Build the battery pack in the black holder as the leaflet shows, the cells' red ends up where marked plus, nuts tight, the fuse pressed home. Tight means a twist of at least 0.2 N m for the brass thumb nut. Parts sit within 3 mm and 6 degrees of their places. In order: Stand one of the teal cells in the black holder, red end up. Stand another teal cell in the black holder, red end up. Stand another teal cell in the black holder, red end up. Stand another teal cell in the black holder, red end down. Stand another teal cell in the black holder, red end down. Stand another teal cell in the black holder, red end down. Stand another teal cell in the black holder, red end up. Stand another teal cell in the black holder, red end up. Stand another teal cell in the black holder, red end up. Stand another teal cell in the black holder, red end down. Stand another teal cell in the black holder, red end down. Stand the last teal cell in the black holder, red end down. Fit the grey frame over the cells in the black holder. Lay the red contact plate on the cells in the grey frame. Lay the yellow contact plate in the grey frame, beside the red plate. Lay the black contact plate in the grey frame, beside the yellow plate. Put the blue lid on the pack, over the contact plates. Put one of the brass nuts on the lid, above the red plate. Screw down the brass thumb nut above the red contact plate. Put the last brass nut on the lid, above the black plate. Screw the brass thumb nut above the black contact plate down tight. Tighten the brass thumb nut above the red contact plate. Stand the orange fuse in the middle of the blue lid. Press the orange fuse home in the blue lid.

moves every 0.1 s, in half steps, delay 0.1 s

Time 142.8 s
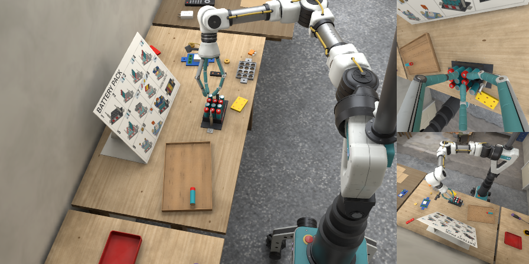C552 R489819547496588454563539568024t500481699i515508698m484510699e585750577

R490472410529382550500t500499501i502501501m499500500
R488474409531378546500e463488490
R488476411531376542500
R490480408531376538500
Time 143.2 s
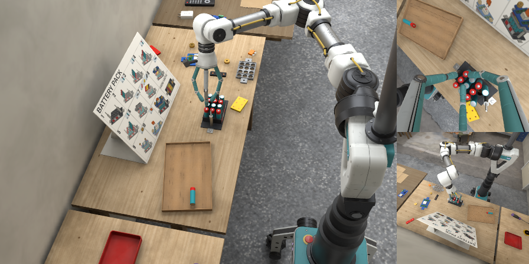C552 R487815533496594467495532594027t500480700i517510699m483510699e581749576

R490484410528374532500
R490490410528374528500
R488492411530372524500e432492475
R490494410529372518500e426488469
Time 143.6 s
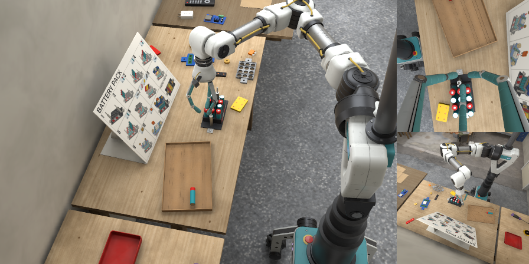C552 R485814520497598481430511570027t500480700i517510699m483510699e572748573

R488494409529370514500e423488465
R490498408529370508500e417492458
R488496411528370504500e415492452
R490498410528370500500e412490444
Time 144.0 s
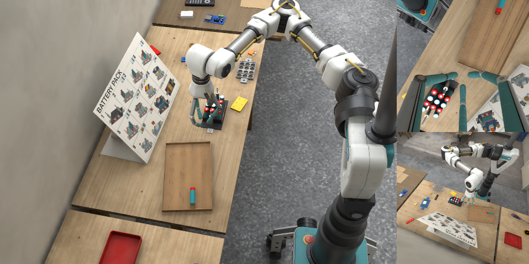C552 R483813507497600496400498505027t500480700i517510699m483510699e559746567

R490498410528370496500e411484436
R490498410527370490500
R490498410529370486500
R488498411529370480500
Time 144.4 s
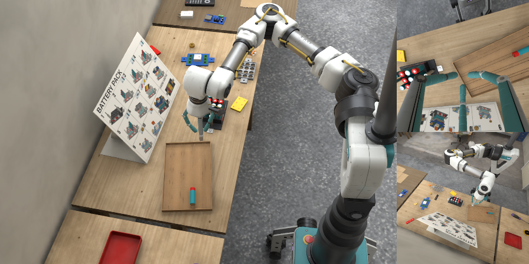C552 R481813493498599510422505437027t500480700i517510699m483510699e544743557

R490498410528372476500e416486410
R490498408526372472500e421476403
R490500408526374468500e429458397
R490504410527374462500e434442384
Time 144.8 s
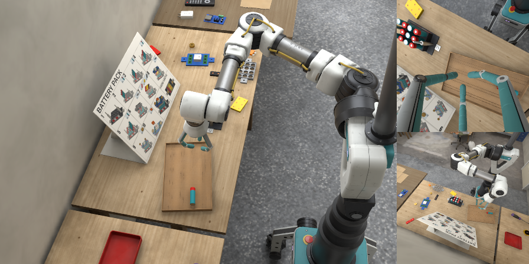C552 R479813482498597523476522405027t500480700i517510699m483510699e529741542

R490510410527376458500e440446378
R490516410527378452500e445454371
R490524412527380448500e451468367
R488532413526382444500e454484359
